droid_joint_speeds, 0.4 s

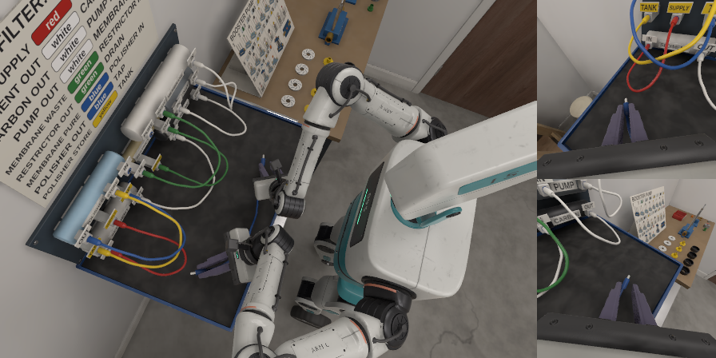R joints 122 -9 -122 105 99 -91 -23, 414 -91 42, 39 -59 -71, -83 -55 0, 24. L joints 121 38 -128 134 59 -89 -48, 461 262 48, 58 41 -71, 58 -82 0, 12. Torso joints 392. Base. Camera 343 349 1030, 5 -38 -92, -93 -36 10

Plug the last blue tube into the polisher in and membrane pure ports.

[-0.18, -0.01, -0.12, -0.49, 0.22, -0.17, 0.07, 0.81, 0.00, 0.00, 0.00, 0.00, 0.00, 0.00, 0.00, 1.00, 0.000, 0.000, 0.000, 0.000]
